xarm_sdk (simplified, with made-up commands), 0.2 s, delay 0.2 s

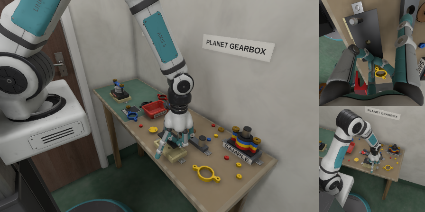R 441 -173 55, 0 0 -100, 42 -91 0, 1, tips 0 -7 132, 95 -31 143, 6 7 132, -5 7 132, -96 -31 142. Base. Camera 106 -549 511, 49 72 -50, 82 -57 -2
arm.set_servo_cartesian([440.6, -172.7, 54.9, -179.8, 0.0, 24.8])
arm.set_gripper_position(5)
arm.move_thumb(0.0, -7.2, 131.6)
arm.move_index(94.6, -30.8, 143.4)
arm.move_middle(6.1, 7.2, 131.9)
arm.move_ring(-5.5, 6.9, 132.3)
arm.move_little(-96.3, -31.1, 142.3)
base.move(0.0, 0.0, 0.0)

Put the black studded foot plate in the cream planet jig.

arm.set_servo_cartesian([428.1, -182.2, 40.4, -179.7, -0.1, 24.0])
arm.set_gripper_position(0)
arm.move_thumb(0.0, 8.7, 115.9)
arm.move_index(99.3, -32.1, 140.3)
arm.move_middle(-3.7, -5.4, 118.2)
arm.move_ring(4.7, -6.3, 117.7)
arm.move_little(-96.6, -31.1, 142.1)
base.move(-0.2, 0.1, 0.0)
